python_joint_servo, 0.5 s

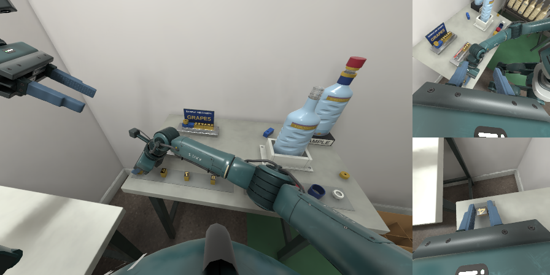R joints 60 -16 -71 57 -112 55 -26, 447 283 792, 3 67 -74, 100 -4 1, 28. L joints 50 65 -4 109 119 -99 154, 385 279 1100, 21 -73 -65, -96 -28 0, 57. Torso joints 303. Base. Camera 114 5 1239, 76 5 -65, 6 -100 0
right.servo_j([1.039, -0.278, -1.243, 0.997, -1.961, 0.966, -0.455])
right.gripper.move(0.028)
left.servo_j([0.866, 1.128, -0.072, 1.896, 2.082, -1.729, 2.680])
left.gripper.move(0.057)
torso.move(0.303)
base.move(0.000, 0.000, 0.000)

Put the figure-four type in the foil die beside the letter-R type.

right.servo_j([1.071, -0.268, -1.231, 1.037, -1.957, 1.000, -0.417])
right.gripper.move(0.013)
left.servo_j([0.866, 1.128, -0.072, 1.897, 2.082, -1.728, 2.680])
